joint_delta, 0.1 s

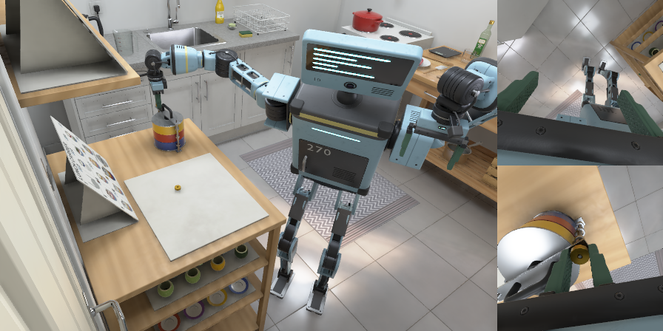R joints 94 121 -77 65 -79 91 -9, 66 -818 171, 0 1 -100, -72 -70 0, 24. L joints 18 140 40 105 147 -97 40, 341 266 435, 0 0 -100, 0 -100 0, 110. Torso joints 440. Base. Camera 1235 118 970, -73 -29 -62, -41 91 6

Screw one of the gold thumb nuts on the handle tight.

R480502500499516484769476 L499501501499501500500500 B500500500
